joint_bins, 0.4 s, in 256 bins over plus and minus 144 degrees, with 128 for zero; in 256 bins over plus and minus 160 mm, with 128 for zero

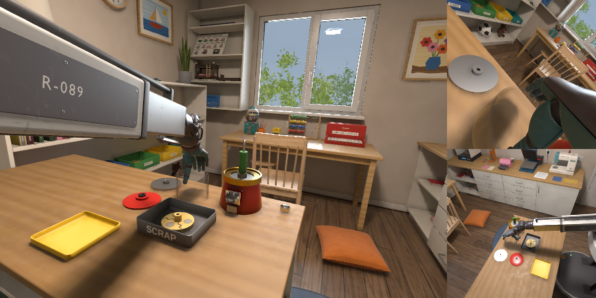R joints -6 78 181 2 -41 -2, 800 101 85, 0 0 -100, 99 14 0, 93, tips 15 -24 115, 21 115 112, 4 116 117, -12 115 114, -28 110 92. Torso joints 701. Base. Camera 82 -237 380, 93 28 -24, 30 -95 4

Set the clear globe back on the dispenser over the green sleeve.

128 128 128 128 128 128 255 128 125 126 128 126 129 128 127 127 128 125 130 128 127 129 128 128 128 128
